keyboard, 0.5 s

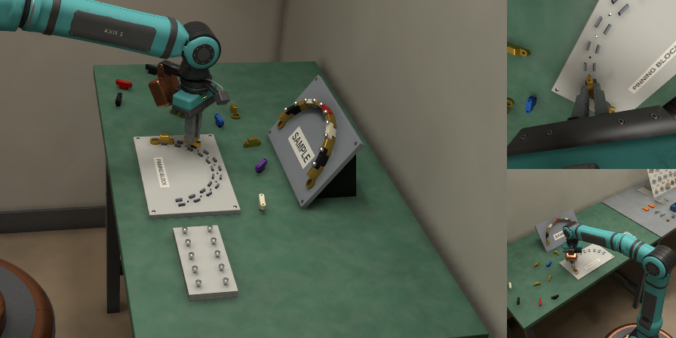R -51 979 1660, 0 100 0, -50 0 -86, 10. Camera 1027, 5 54 84, 100 -9 0

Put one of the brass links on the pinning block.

> f13 x10
